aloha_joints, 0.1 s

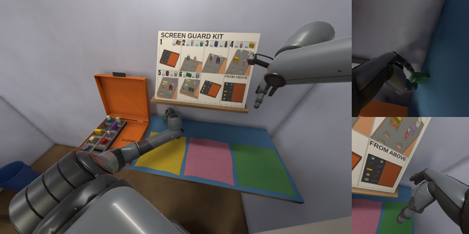R joints 142 39 -126 99 106 -46 76, 629 4 377, 0 0 -100, 100 0 0, 96, tips 17 -13 122, 29 106 123, 6 107 125, -18 107 121. L joints 12 38 -24 85 -26 -67 43, 606 468 50, 3 69 -72, -94 -23 -26, 16, tips 17 -24 123, 25 -69 125, 6 -44 75, -13 -40 66. Torso joints 667. Base. Head 35 42. Camera 119 48 629, 61 43 -67, 57 -82 0
[0.211, 0.666, -0.416, 1.475, -0.457, -1.171, 0.751, 0.17, 0.017, -0.024, 0.123, 0.025, -0.069, 0.125, 0.006, -0.044, 0.075, -0.013, -0.040, 0.066, 2.476, 0.687, -2.197, 1.724, 1.848, -0.796, 1.335, 1.00, 0.017, -0.013, 0.122, 0.029, 0.106, 0.123, 0.006, 0.107, 0.125, -0.018, 0.107, 0.121, 0.667, 0.000, 0.000, 0.000, 0.610, 0.733]

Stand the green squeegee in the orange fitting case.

[0.211, 0.666, -0.415, 1.475, -0.457, -1.171, 0.751, 0.08, 0.017, -0.029, 0.123, 0.025, -0.063, 0.125, 0.006, -0.044, 0.074, -0.013, -0.040, 0.066, 2.476, 0.687, -2.197, 1.724, 1.848, -0.796, 1.335, 1.00, 0.017, -0.013, 0.122, 0.029, 0.106, 0.124, 0.006, 0.107, 0.125, -0.018, 0.107, 0.121, 0.667, 0.000, 0.000, 0.000, 0.610, 0.733]
